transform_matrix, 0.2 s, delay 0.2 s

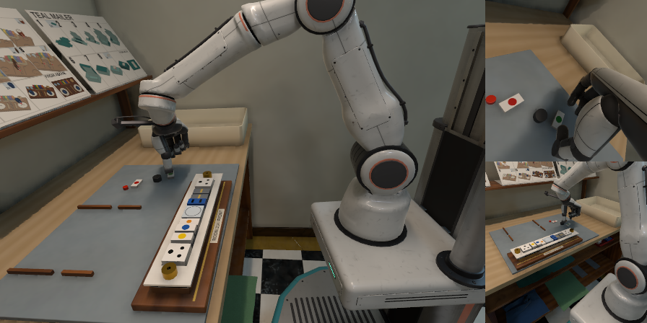R 625 -243 44, -1 0 -100, 24 -97 0, 28, tips 23 31 155, 23 101 156, 9 62 105, -14 57 94, -30 56 84. Base. Camera 371 519 429, 1 -90 -45, -100 2 -6
matrix: 0.972 0.237 -0.011 0.625 0.237 -0.972 0.000 -0.243 -0.011 -0.002 -1.000 0.044; gripper: 0.028; thumb: 0.023 0.031 0.155; index: 0.023 0.101 0.156; middle: 0.009 0.062 0.105; ring: -0.014 0.057 0.094; little: -0.030 0.056 0.084
base: 0.000 0.000 0.000

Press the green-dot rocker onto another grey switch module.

matrix: 0.972 0.237 -0.006 0.625 0.237 -0.972 -0.001 -0.243 -0.006 0.000 -1.000 0.032; thumb: 0.023 0.031 0.154; index: 0.023 0.102 0.156; little: -0.031 0.055 0.085
